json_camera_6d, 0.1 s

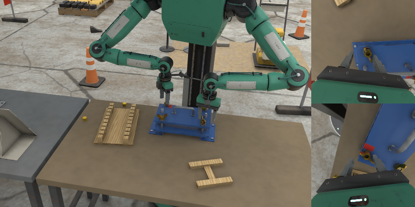R 49 -24 1728, -1 85 53, 40 49 -78, 60. L 256 75 1576, -1 85 52, -91 -23 34, 60. Base. Camera 1879, 1 -85 -53
{"right": {"position": [0.049, -0.024, 1.728], "rotation": [0.918, -0.203, 0.340, 0.396, 0.488, -0.778], "gripper": 0.060}, "left": {"position": [0.256, 0.075, 1.576], "rotation": [-0.409, 0.473, -0.780, -0.912, -0.225, 0.342], "gripper": 0.060}, "base": [0.000, 0.000, 0.000]}

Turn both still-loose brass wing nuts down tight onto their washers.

{"right": {"position": [0.023, -0.029, 1.736], "rotation": [0.854, -0.270, 0.444, 0.520, 0.456, -0.722], "gripper": 0.060}, "left": {"position": [0.280, 0.069, 1.585], "rotation": [-0.278, 0.501, -0.819, -0.960, -0.156, 0.230], "gripper": 0.060}, "base": [0.000, 0.000, 0.000]}
